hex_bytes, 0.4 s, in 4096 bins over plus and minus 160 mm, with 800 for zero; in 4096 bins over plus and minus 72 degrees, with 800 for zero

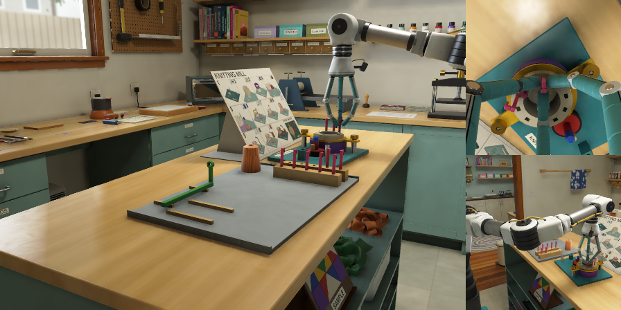R 339 208 1340, 2 100 -1, -19 -1 -98, 8, tips 0 -10 199, 9 5 199, -9 5 200. Camera 311, 0 23 97, 100 1 0

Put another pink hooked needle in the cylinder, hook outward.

800800800800800800E6E8007C180182280E8077DD820807
